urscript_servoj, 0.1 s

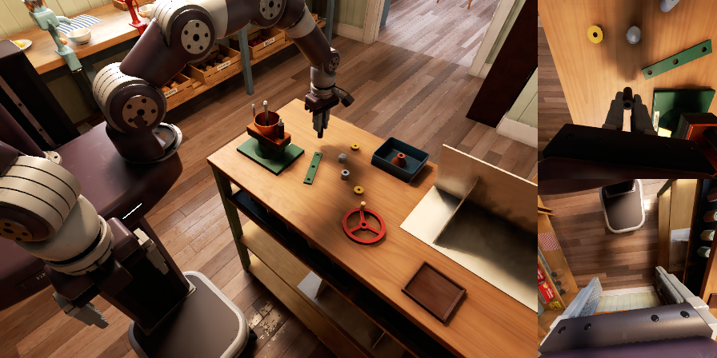R joints -38 -1 29 117 0 36 38, 286 -9 265, 0 0 -100, 0 100 0, 94. L joints 78 58 16 68 0 37 88, 166 675 83, 0 1 -100, -24 -97 -1, 17. Torso joints 861. Base. Camera 579 22 693, -48 46 -75, 75 66 -7
servoj([-0.6660, -0.0203, 0.4982, 2.0388, 0.0008, 0.6258, 0.6653]) # right
rq_move(0) # right
servoj([1.3552, 1.0070, 0.2859, 1.1805, -0.0024, 0.6519, 1.5418]) # left
rq_move(209) # left
set_torso([0.861])
set_base([0.000, 0.000, 0.0000])

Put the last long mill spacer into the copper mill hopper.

servoj([-0.6660, -0.0212, 0.4984, 2.0396, 0.0014, 0.6250, 0.6648]) # right
servoj([1.3890, 0.8496, 0.3101, 1.3069, -0.0002, 0.6640, 1.5369]) # left
rq_move(255) # left
